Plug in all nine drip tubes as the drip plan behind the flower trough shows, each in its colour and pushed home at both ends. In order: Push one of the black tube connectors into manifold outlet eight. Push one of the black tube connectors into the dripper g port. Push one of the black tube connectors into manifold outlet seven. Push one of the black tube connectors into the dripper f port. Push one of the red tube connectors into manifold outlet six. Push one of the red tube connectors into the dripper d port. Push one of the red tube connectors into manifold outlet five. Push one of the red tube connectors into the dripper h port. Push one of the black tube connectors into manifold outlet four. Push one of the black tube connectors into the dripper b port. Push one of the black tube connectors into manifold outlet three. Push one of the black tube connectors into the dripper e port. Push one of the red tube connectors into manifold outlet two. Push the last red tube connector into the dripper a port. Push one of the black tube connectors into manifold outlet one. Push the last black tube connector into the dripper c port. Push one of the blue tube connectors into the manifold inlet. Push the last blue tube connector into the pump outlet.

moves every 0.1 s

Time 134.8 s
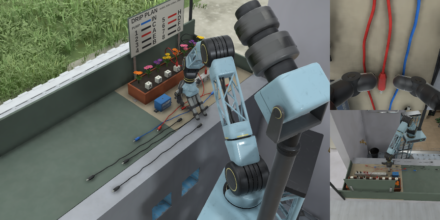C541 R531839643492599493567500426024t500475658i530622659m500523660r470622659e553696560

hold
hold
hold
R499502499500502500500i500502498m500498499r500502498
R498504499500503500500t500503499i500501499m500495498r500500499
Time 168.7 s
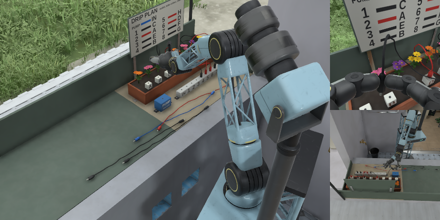C541 R496776673464536586593512534006t500480657i530596676m500509660r470595676e555674534

R494540526520503499500
R494545516519503499500
R497547509516504500500
R498540502510503500500
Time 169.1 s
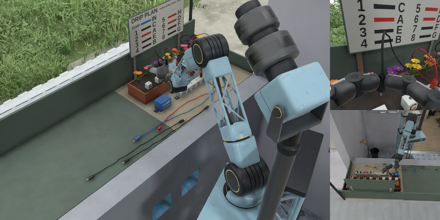C541 R494793681468514594595501532006t500480657i530596676m500509660r470595676e543690551

R499529500
R501515499
hold
hold
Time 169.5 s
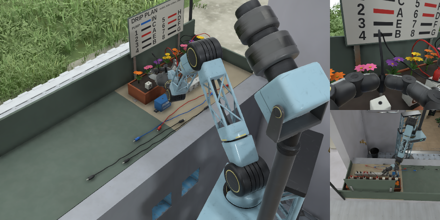C541 R494800681469510595595500531006t500480657i530596676m500509660r470595676e539696556

hold
hold
hold
R500506499502499500500
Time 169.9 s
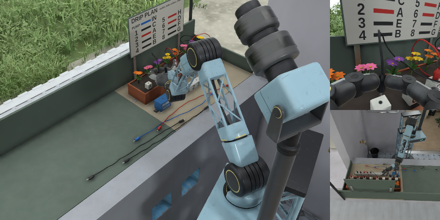C541 R494800681469511595595500531006t500480657i530596676m500509660r470595676e539696556

R500511499504499499500
R500512499
R499508499502500500500
R500506499
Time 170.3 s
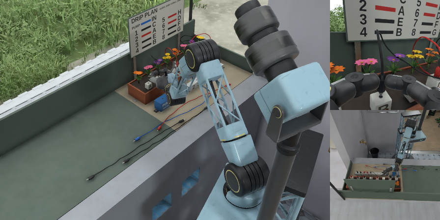C541 R494804680469507595595498532006t500480657i530596676m500509660r470595676e538700559

R500506500
R500504500
R500504500
hold
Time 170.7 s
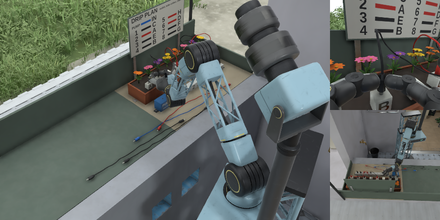C541 R494806681469507595595498532006t500480658i530596676m500509661r470595676e537702560

hold
hold
R500505499
R500507499
